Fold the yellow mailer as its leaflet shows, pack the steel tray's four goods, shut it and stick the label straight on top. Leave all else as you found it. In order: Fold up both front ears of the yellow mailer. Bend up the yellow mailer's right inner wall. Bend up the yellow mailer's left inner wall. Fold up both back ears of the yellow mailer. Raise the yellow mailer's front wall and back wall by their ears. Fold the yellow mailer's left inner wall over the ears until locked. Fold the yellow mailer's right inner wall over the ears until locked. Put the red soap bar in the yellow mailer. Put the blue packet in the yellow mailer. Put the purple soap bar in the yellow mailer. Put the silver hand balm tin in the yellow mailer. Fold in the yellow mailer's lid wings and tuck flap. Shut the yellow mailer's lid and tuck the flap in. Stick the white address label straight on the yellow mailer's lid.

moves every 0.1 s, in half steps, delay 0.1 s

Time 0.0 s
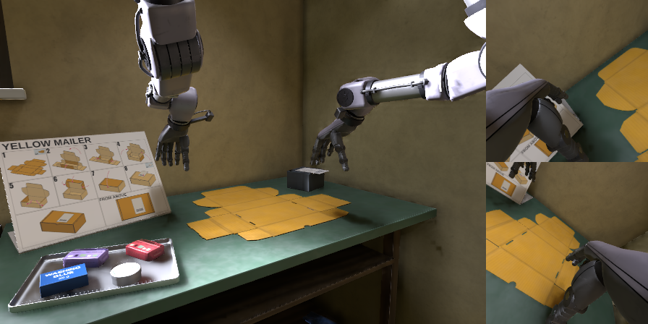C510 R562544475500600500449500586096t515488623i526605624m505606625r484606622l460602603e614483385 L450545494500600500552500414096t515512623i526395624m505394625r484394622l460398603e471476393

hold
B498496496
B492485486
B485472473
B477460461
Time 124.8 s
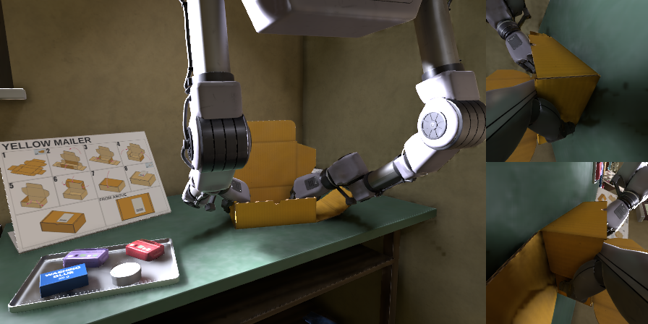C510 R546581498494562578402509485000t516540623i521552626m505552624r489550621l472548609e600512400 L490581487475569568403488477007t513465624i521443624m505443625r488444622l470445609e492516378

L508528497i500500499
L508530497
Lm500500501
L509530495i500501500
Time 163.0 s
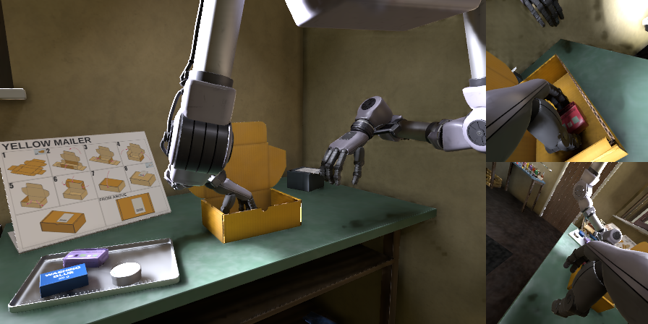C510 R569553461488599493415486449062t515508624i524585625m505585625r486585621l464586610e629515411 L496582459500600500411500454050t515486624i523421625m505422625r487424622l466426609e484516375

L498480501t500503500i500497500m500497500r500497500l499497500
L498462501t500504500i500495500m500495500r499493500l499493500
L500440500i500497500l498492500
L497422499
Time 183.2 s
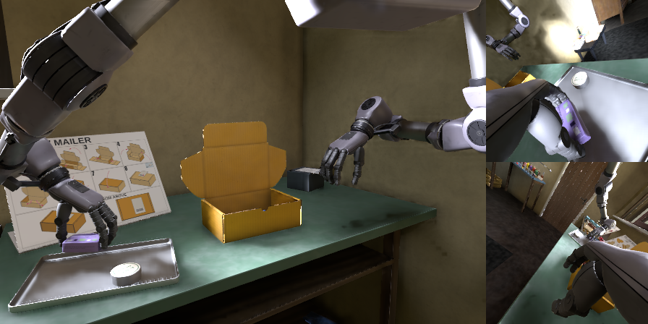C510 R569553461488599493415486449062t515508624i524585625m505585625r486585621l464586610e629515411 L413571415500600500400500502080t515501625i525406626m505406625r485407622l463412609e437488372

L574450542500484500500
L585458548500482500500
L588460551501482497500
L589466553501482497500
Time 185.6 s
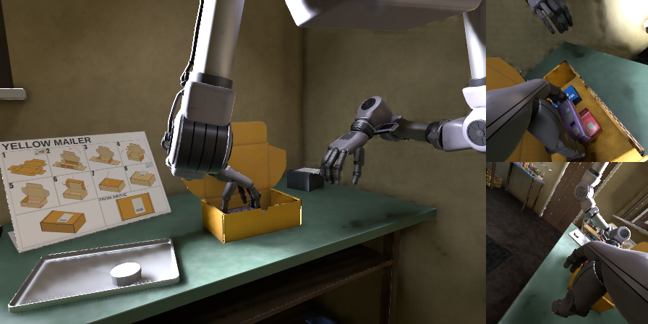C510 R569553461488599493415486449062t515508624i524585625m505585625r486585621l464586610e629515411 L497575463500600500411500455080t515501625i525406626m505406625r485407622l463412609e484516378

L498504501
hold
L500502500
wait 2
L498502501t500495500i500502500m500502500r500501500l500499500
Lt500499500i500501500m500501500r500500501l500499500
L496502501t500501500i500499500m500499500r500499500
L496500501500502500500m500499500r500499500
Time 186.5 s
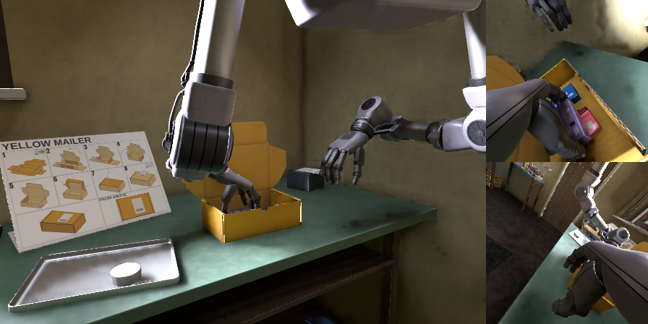C510 R569553461488599493415486449062t515508624i524585625m505585625r486585621l464586610e629515411 L497576463500600500411500455081t515502624i525405626m505406625r485406622l463411609e484516378

L496500501t500501500i500499500m500499500r500499500l500499500
L496496501i500499500m500498500r500498500l500498499
L497480499t500504500i500495500m500495500r500495500l499495498
L500460500t500505500m500494500r499494500l498493497
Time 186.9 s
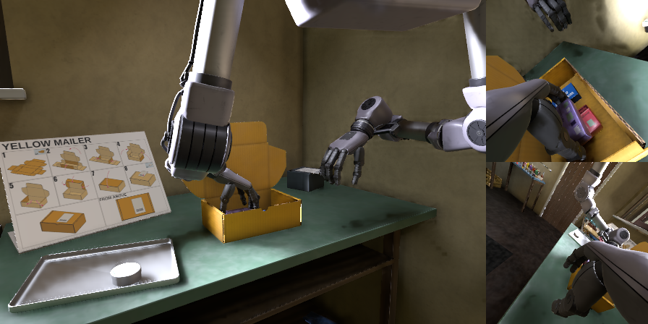C510 R569553461488599493415486449062t515508624i524585625m505585625r486585621l464586610e629515411 L496575463500600500410500455085t515503624i525403626m505404625r485404622l463410609e483516379

L500440500l498492497
L496426495t500497500i500502500m500503500r500502500l500501501
L477432470500502500500t500495500i500504500m500505500l500501500
L454444442i500504500m500505500r500504500l500502501
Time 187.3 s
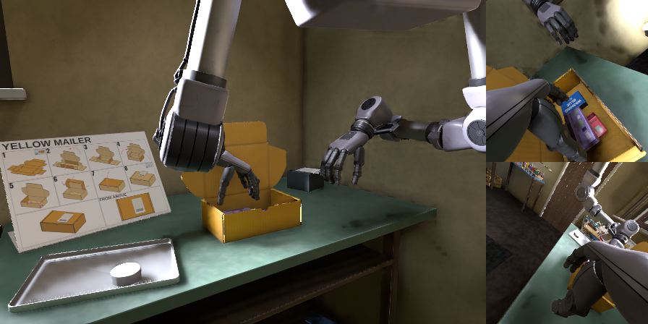C510 R569553461488599493415486449062t515508624i524585625m505585625r486585621l464586610e629515411 L496562462500600501410500456089t515505625i525401626m505401625r485401622l462405607e480515377

L438468422498504501500t500496500i500504500m500505500r500504500l500501501
L432484416t500496500i500504500r500504500l501502501
L431494414499506498500t500499500i500501500m500501500r500503500
L431498414500508500500t500495500i500501500m500501500r500502500
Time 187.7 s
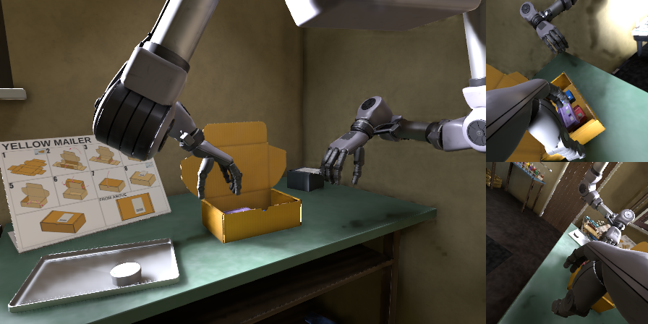C510 R569553461488599493415486449062t515508624i524585625m505585625r486585621l464586610e629515411 L483555446500600500409500458078t515500625i525406626m505407625r485406622l462407608e463506363

L429500413500510500500t500499500
L428502415500512500500t500499500i500499500
L428504415498512501500t500501500i500501500
L430506417498512501500
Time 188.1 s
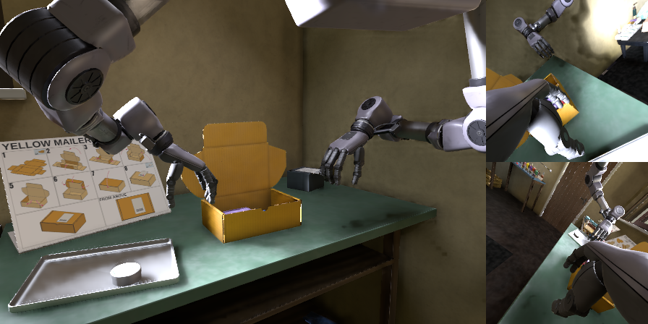C510 R569553461488599493415486449062t515508624i524585625m505585625r486585621l464586610e629515411 L467555428500600500406500465077t515498625i525406626m505407625r485407622l462407608e446487349

L429514415500514500500
L428520417500514500500
L431526418500512500500
L433530420501510502500
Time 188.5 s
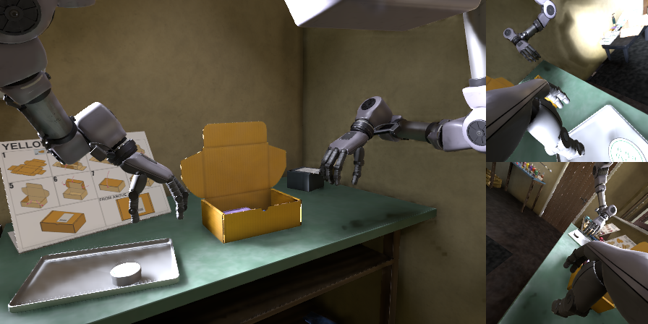C510 R569553461488599493415486449062t515508624i524585625m505585625r486585621l464586610e629515411 L452558410501600500403501474076t515499625i525407626m505407625r485407622l462407608e434468343

L444526433501510502500
L457520450498508501500
L475512471
L492506488500502500500
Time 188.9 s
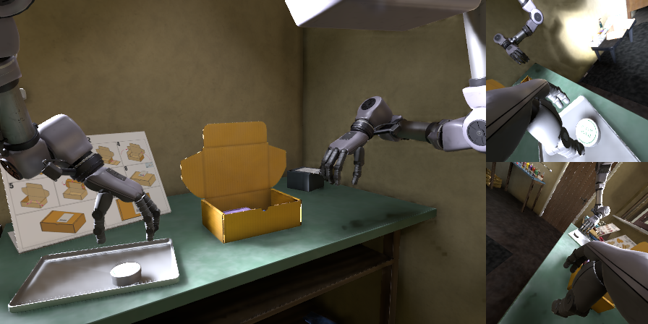C510 R569553461488599493415486449062t515508624i524585625m505585625r486585621l464586610e629515411 L441563397500600500402500480076t515499625i525407626m505407625r485407622l462407608e432462342

L499502498
hold
hold
L499528498i500499500r500501500l500501500
L499556496t500495500i500501500m500502500
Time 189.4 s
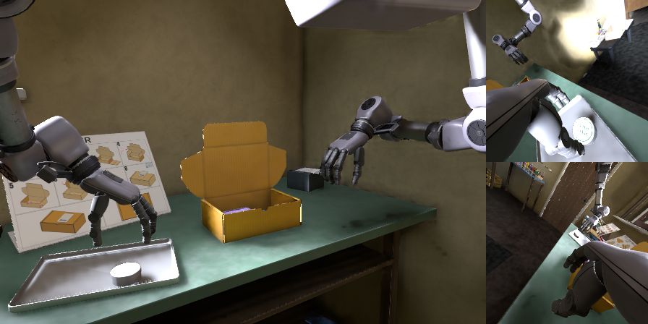C510 R569553461488599493415486449062t515508624i524585625m505585625r486585621l464586610e629515411 L441564397500600500402500481076t515499625i525407626m505407625r485407622l462407608e432462342

L503564497t500500499i500500499m500501500
L501556497t500499500i500499500
L497548499t500503500i500501500l500502501
L500542500i500501500
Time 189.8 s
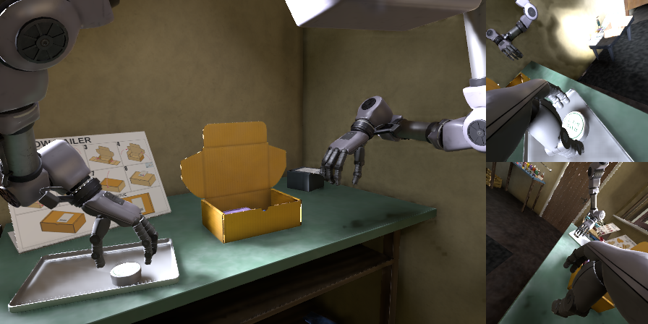C510 R569553461488599493415486449062t515508624i524585625m505585625r486585621l464586610e629515411 L440576396501600500402501481074t515497624i525407625m505408625r485408622l463408608e442478341

L501526502t500501500
L500508500l500499500
hold
Lt500498500i500502500m500502500r500501500l501504501
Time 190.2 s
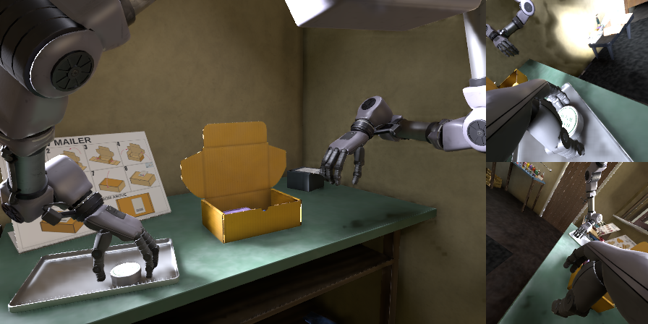C510 R569553461488599493415486449062t515508624i524585625m505585625r486585621l464586610e629515411 L440582396500600500402501481075t515499624i525408625m505408625r485408622l463410609e445484344

Lt500495500i499505500m500505500r500504500l501504501
Lt500495500i499505500l501503501
Lt500495500i500505500m500505500r500504500l501504500
Lt500495500i500505500m500505500r500505500l501505500
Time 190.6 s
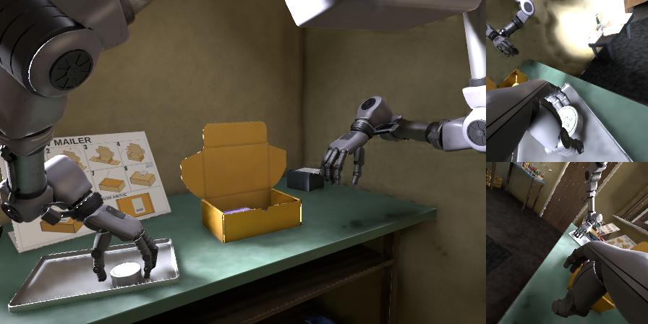C510 R569553461488599493415486449062t515508624i524585625m505585625r486585621l464586610e629515411 L440582396500600500402500481067t515495624i524412625m505412625r485411622l464413609e445483343

Lt500495500i500505500m500505500
Lt500496500i500505500m500505500r500505500l501503500
Lt500496500i500505500m500505500r500505500l501504500
Lt500496500i500505500m500505500r500505500l501504500
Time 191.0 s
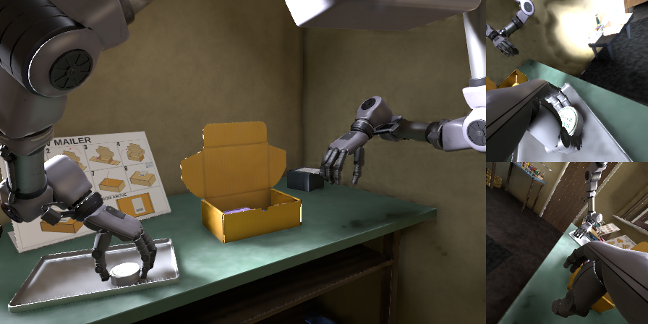C510 R569553461488599493415486449062t515508624i524585625m505585625r486585621l464586610e629515411 L440582396500600500402500481056t515489624i524418625m505418625r486416622l465418610e445483343

Lt500501500i500505500m500499500r500505500l501504500
Li500505500m500499500r500505500l501504500
Lt500496500i500501500m500502500r501506500l501504500
Lt501490500i500501500
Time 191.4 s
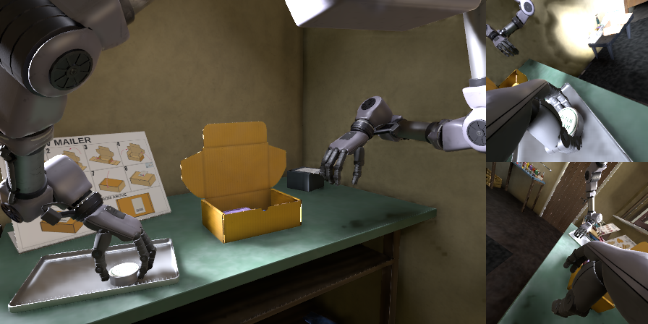C510 R569553461488599493415486449062t515508624i524585625m505585625r486585621l464586610e629515411 L440582396500600500402500481054t515490624i523423625m505419626r486422622l466424610e445483343

Lt501486499i500503499m500504499
Lm500504499r500502499
Lt500488499i500506500m500507499l500501500
Li500506500
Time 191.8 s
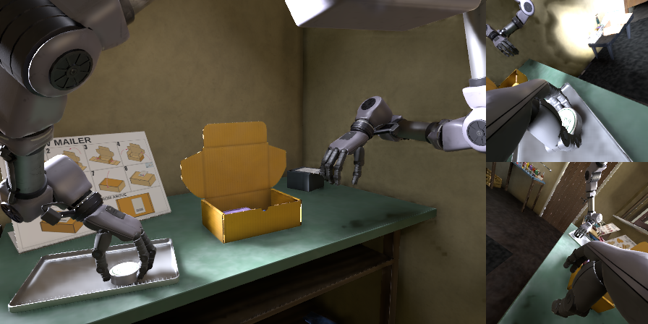C510 R569553461488599493415486449062t515508624i524585625m505585625r486585621l464586610e629515411 L440582396500600500402500481050t515487625i523423625m505419626r487426622l466426610e445483343

Ll500501500
Lm500506499r500501500
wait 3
L500472500
L501444502
